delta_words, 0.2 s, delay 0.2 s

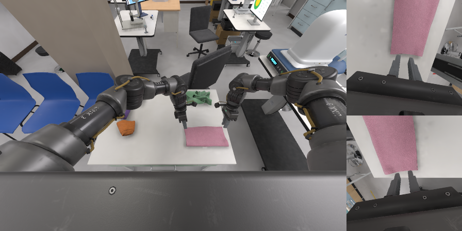R 334 667 350, -5 93 -37, -1 37 93, 21. L 76 663 342, 24 90 -36, 0 -37 -93, 21. Base. Camera 1543, 0 85 53, 100 0 0

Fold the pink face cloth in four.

R left 12 up 6 near 3 tipaway 2 cw 5 tipright 1 open 4 L left 19 up 6 near 3 tipaway 2 ccw 1 tipright 1 B500500500
